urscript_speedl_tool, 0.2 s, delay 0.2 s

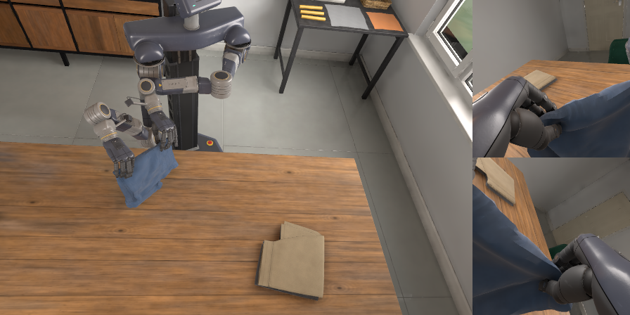R -291 992 610, 4 91 -42, 76 -30 -58, 2, tips 17 36 126, 22 53 127, 3 53 126, -11 44 120, -28 48 110. L -188 994 744, -3 86 -51, -76 31 57, 5, tips 14 -35 124, 21 -56 127, 0 -54 126, -13 -50 122, -28 -88 110. Base. Camera 2044, 9 81 58, 99 -12 0

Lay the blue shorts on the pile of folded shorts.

speedl(in_tool([0.000, 0.000, 0.000, 0.00, 0.00, 0.00]), a=5) # right
rq_move(255) # right
set_thumb([0.000, 0.000, 0.000]) # right
set_index([0.000, 0.000, 0.000]) # right
set_middle([0.000, 0.000, 0.000]) # right
set_ring([0.000, 0.000, 0.000]) # right
set_little([0.000, 0.000, 0.000]) # right
speedl(in_tool([0.000, 0.000, 0.000, 0.00, 0.00, 0.00]), a=5) # left
rq_move(255) # left
set_thumb([0.000, 0.000, 0.000]) # left
set_index([0.000, 0.000, 0.000]) # left
set_middle([0.000, 0.000, 0.000]) # left
set_ring([0.000, 0.000, 0.000]) # left
set_little([0.000, 0.000, 0.000]) # left
set_base([0.079, -0.009, 0.12])
